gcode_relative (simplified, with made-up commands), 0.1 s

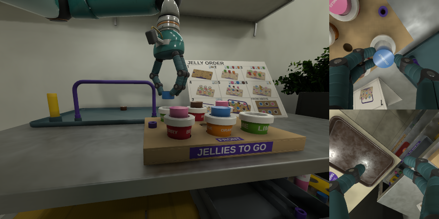R 420 -208 241, 0 0 -100, -1 100 0, 67, tips 0 -43 145, 12 42 146, -12 42 147. L 421 290 121, 0 0 -100, -14 99 0, 30, tips 0 25 145, 12 -22 146, -12 -22 147. Base. Head 43 9. Camera 164 63 121, 72 67 -16, 68 -73 0

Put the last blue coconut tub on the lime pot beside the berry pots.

T1 G91 G1 X0.0 Y0.0 Z0.0 A0.0 B0.0 C0.0 S67.8
T2 G91 G1 X0.1 Y0.0 Z-6.9 A0.0 B0.0 C0.0 S15.1
